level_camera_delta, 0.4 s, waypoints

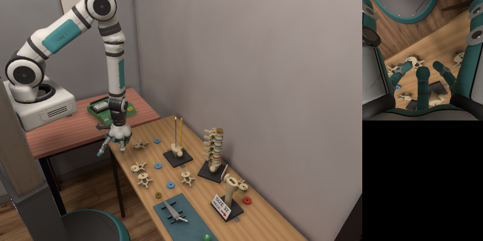R -286 839 994, -6 100 1, 80 4 59, 93, tips 0 -112 134, 103 -33 136, 18 25 147, 13 -17 94, -29 -9 146. Base. Camera 963, 0 56 83, 100 -1 0

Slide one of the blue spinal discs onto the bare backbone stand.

R467511554527546516501t500500500i500500500m500500500r500500500l500500500
